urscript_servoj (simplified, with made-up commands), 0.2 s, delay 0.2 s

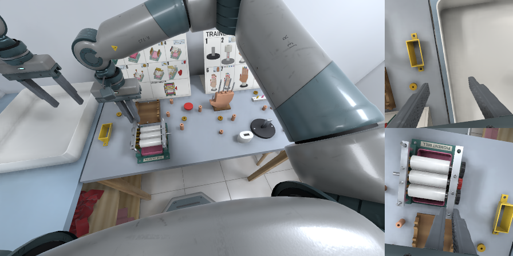R joints 110 -4 -104 94 -71 74 -86, 490 155 99, 0 0 -100, 1 100 0, 13. L joints 111 60 -102 101 -79 93 -140, 583 399 147, 1 0 -100, 2 100 0, 80. Torso joints 606. Camera 127 -11 500, 56 -11 -82, -19 -98 0
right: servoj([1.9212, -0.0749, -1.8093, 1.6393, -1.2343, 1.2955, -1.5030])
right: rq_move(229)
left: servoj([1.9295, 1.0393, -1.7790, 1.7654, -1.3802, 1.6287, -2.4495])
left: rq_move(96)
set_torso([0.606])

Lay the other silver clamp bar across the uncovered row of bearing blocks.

right: servoj([1.9107, -0.0773, -1.8172, 1.6411, -1.2445, 1.2871, -1.4996])
right: rq_move(255)
